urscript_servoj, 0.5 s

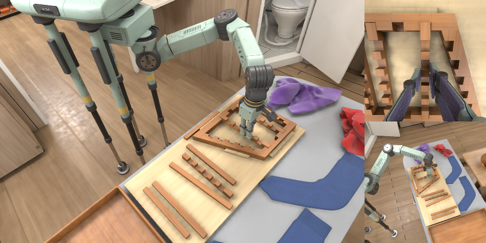R joints -29 108 89 94 72 90 -41, 728 -172 50, 0 0 -100, -39 -92 0, 17. Torso joints 578. Camera 783 -760 735, -33 59 -74, 91 41 -9
servoj([-0.5148, 1.8800, 1.5531, 1.6386, 1.2640, 1.5672, -0.7224])
rq_move(219)
set_torso([0.578])

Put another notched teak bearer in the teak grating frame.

servoj([-0.5147, 1.8764, 1.5573, 1.6437, 1.2685, 1.5619, -0.7262])
rq_move(195)
